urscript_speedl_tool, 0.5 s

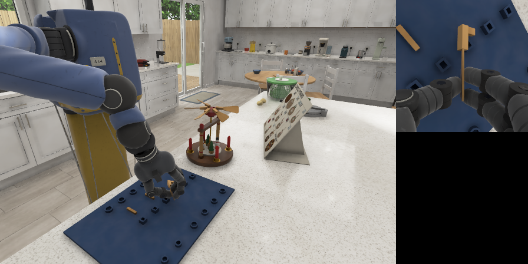R -83 464 564, 26 92 31, 91 -34 24, 0, tips 0 -10 176, 15 9 177, -15 10 178. Base. Camera 530, 0 42 91, 100 0 0

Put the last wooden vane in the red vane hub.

speedl(in_tool([0.004, 0.005, -0.014, 0.00, 0.00, 0.00]), a=5)
rq_move(255)
set_thumb([0.000, 0.000, 0.000])
set_index([0.000, 0.000, 0.000])
set_middle([0.000, 0.000, 0.000])
set_base([0.000, 0.000, 0.000])
